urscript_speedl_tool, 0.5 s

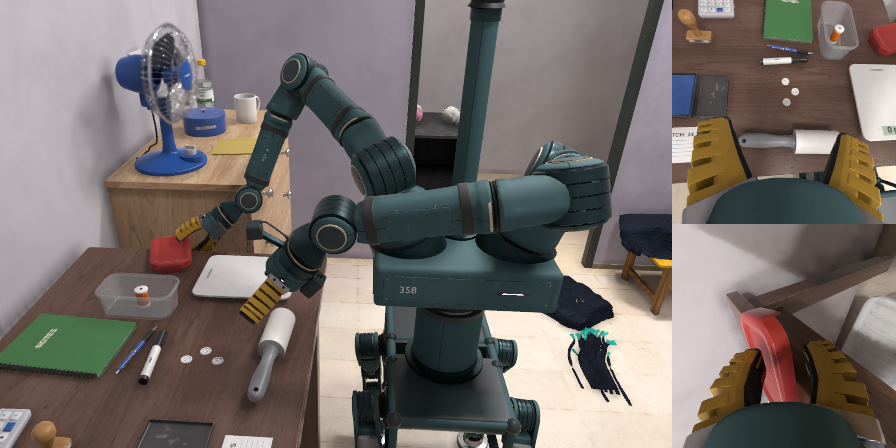R -379 686 1195, -80 53 -28, 54 84 8, 41. L -122 514 724, -63 77 15, 23 0 97, 80. Camera 691, 0 46 89, 100 -1 0

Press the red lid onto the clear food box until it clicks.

speedl(in_tool([0.000, -0.001, -0.001, 0.00, 0.00, 0.00]), a=5) # right
rq_move(251) # right
speedl(in_tool([0.000, 0.000, 0.000, 0.00, 0.00, 0.00]), a=5) # left
rq_move(21) # left
